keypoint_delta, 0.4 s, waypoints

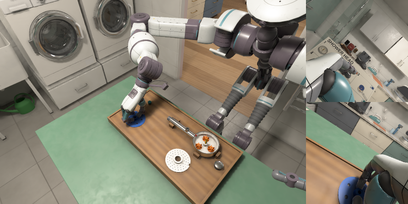R -118 670 547, -4 100 -3, -77 -5 -64, 7, tips 24 37 132, 27 75 134, 9 54 90. L 252 425 103, -94 19 27, 28 7 96, 119, tips 21 13 152, 30 -130 154, 6 -130 154. Camera 701, -3 71 70, 100 5 0

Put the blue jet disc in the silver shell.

R500501500494500495505500505t501505499i501495498m500500493 L500500500
